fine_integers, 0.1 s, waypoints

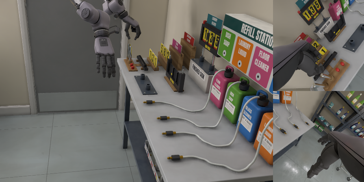R 616 91 984, 0 0 -100, 100 0 0, 96, tips 15 -12 123, 26 105 124, 5 106 125, -16 106 122, -40 102 103. L 69 389 960, 0 5 -100, -46 -89 -4, 25, tips 15 -27 124, 22 -67 125, 5 -67 125, -11 -41 66, -27 -38 60. Base. Camera 1719 -194 1453, -83 32 -45, 33 94 6
61594,9103,98387,-22206,-22219,-4,9600,1501,-1203,12307,2592,10541,12444,500,10632,12533,-1610,10617,12175,-3972,10201,10319,6865,38916,96033,-30070,7304,236,2523,1523,-2682,12395,2225,-6695,12538,500,-6714,12492,-1135,-4058,6589,-2701,-3750,5998,0,0,0

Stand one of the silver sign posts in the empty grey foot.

61591,9102,98378,-22212,-22217,-11,9600,1499,-1201,12307,2592,10539,12445,500,10631,12533,-1610,10615,12175,-3972,10200,10320,872,39955,93033,-30646,3840,288,2723,1529,-2448,12437,2242,-6786,12575,500,-6768,12535,-1128,-4089,6614,-2701,-3754,5917,12,-17,2
